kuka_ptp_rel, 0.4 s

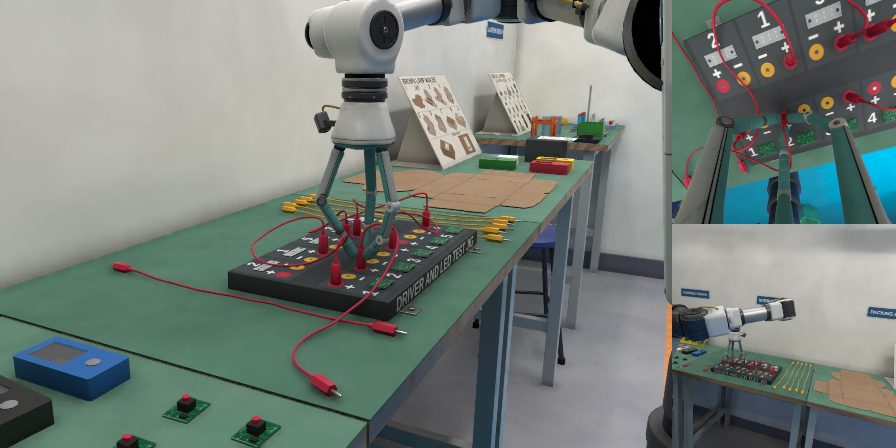R joints 119 51 -116 119 -82 76 24, 432 -160 852, 0 0 -100, -77 -64 0, 9, tips 0 -11 199, 9 6 199, -9 6 199. Torso joints 254. Base. Camera 96 605 1102, 43 -87 -25, -90 -44 1

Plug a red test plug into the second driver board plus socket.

PTP_REL {A1 2.25, A2 -0.02, A3 2.08, A4 -0.70, A5 3.44, A6 3.21, A7 -2.37}
GRIP(24.4)
SET_thumb({thumb_x 0.0, thumb_y -3.7, thumb_z 0.7})
SET_index({index_x 5.1, index_y 2.6, index_z 1.4})
SET_middle({middle_x -5.8, middle_y 3.2, middle_z 0.8})
